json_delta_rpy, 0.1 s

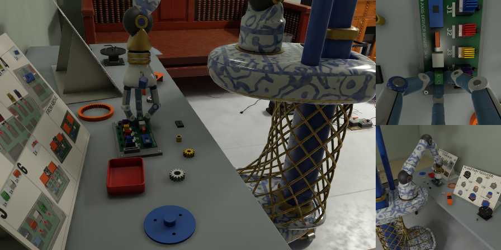R 418 290 27, -1 17 -99, 96 -26 -6, 6, tips 0 -13 146, 12 7 146, -6 3 143. Base. Camera 290 1082 427, 0 -89 -46, -100 -1 3

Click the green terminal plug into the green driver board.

{"arm": {"grip": 0.04, "thumb": {"thumb_x": 0.0, "thumb_y": -2.5, "thumb_z": 1.0}, "index": {"index_x": 2.0, "index_y": 2.0, "index_z": 1.0}, "middle": {"middle_x": -1.1, "middle_y": 0.5, "middle_z": 0.5}}}
